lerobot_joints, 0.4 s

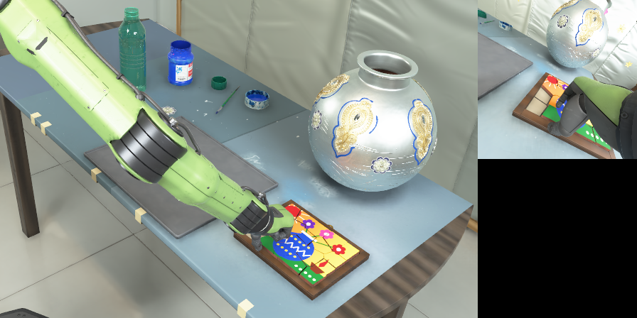R joints -40 61 69 6 85, 280 -602 38, 17 6 -98, 88 -45 13, 22, tips 15 21 124, 15 73 125, 7 44 71, -10 41 64. Torso joints 774. Base. Camera -664 -818 932, 78 25 -58, 35 -93 8
{"j1.pos": -39.6, "j2.pos": 61.5, "j3.pos": 69.4, "j4.pos": 5.9, "j5.pos": 84.9, "grip.pos": 23, "thumb_x.pos": 14.8, "thumb_y.pos": 21.3, "thumb_z.pos": 124.3, "index_x.pos": 14.8, "index_y.pos": 72.7, "index_z.pos": 125.4, "middle_x.pos": 6.7, "middle_y.pos": 43.9, "middle_z.pos": 71.3, "ring_x.pos": -10.3, "ring_y.pos": 40.7, "ring_z.pos": 63.9, "t1.pos": 774.5, "forward.pos": 0.0, "left.pos": 0.0, "turn_left.pos": 0.0}

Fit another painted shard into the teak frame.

{"j1.pos": -46.4, "j2.pos": 69.7, "j3.pos": 78.6, "j4.pos": 2.3, "j5.pos": 92.4, "grip.pos": 32, "thumb_x.pos": 14.8, "thumb_y.pos": 15.3, "thumb_z.pos": 124.3, "index_x.pos": 14.8, "index_y.pos": 77.2, "index_z.pos": 125.4, "middle_x.pos": 6.2, "middle_y.pos": 44.0, "middle_z.pos": 73.2, "ring_x.pos": -10.3, "ring_y.pos": 39.7, "ring_z.pos": 65.8, "t1.pos": 774.5, "forward.pos": 0.0, "left.pos": 0.0, "turn_left.pos": 0.0}
